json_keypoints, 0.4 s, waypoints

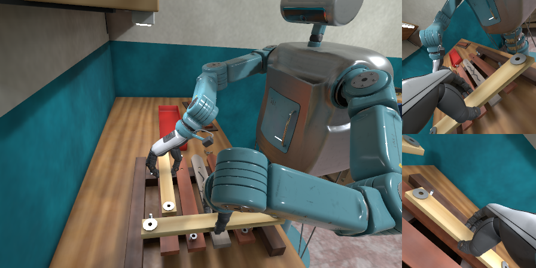R 566 121 95, 0 0 -100, 100 -3 0, 30, tips 15 24 124, 21 69 125, 4 69 125. L 483 355 147, 0 0 -100, 4 100 0, 30, tips 15 -23 124, 22 -68 126, 5 -69 125. Base. Camera 614 654 520, -24 -85 -47, -97 23 8
{"right": {"points": [566.9, 121.8, 215.0, 541.3, 122.2, 95.1, 591.5, 120.7, 94.9], "thumb": [15.4, 23.8, 124.1], "index": [21.2, 68.7, 125.4], "middle": [3.8, 69.3, 125.1]}, "left": {"points": [483.1, 355.3, 266.6, 483.8, 380.2, 146.6, 481.7, 330.1, 146.7], "thumb": [15.3, -23.3, 124.0], "index": [22.1, -68.1, 125.5], "middle": [4.7, -69.0, 125.5]}, "base": [0.0, 0.0, 0.000]}

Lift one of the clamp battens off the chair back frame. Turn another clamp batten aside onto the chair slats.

{"right": {"points": [566.3, 122.6, 187.1, 549.3, 123.1, 67.0, 584.5, 121.9, 67.2], "thumb": [17.4, 49.0, 116.1], "index": [19.9, 50.4, 119.4], "middle": [4.1, 60.0, 122.1]}, "left": {"points": [484.1, 371.3, 270.7, 484.5, 389.2, 150.7, 483.0, 353.6, 150.7], "thumb": [17.2, -48.2, 116.2], "index": [20.9, -50.9, 120.3], "middle": [4.8, -59.5, 122.4]}, "base": [0.1, 0.1, 0.000]}
